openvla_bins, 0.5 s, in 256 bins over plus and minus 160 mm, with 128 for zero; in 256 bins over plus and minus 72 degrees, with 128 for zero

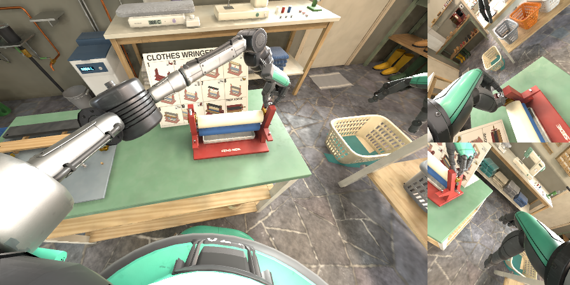R 482 -81 411, 0 58 82, -26 -79 56, 96, tips 15 -12 123, 21 106 124, 4 106 125, -13 107 122, -28 104 102. L 200 -139 537, 2 59 81, -99 11 -6, 4, tips 15 -33 124, 16 -61 126, 6 -44 66, -10 -42 59, -22 -40 54. Base. Head 6 50. Camera 546, -1 -58 -82

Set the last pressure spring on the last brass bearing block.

128 128 128 128 128 128 255 128 128 128 128 128 128 128 128 128 128 128 128 128 128 128 128 128 128 128 128 128 38 128 133 128 127 123 128 128 128 130 128 129 131 128 128 129 128 128 128 128 128
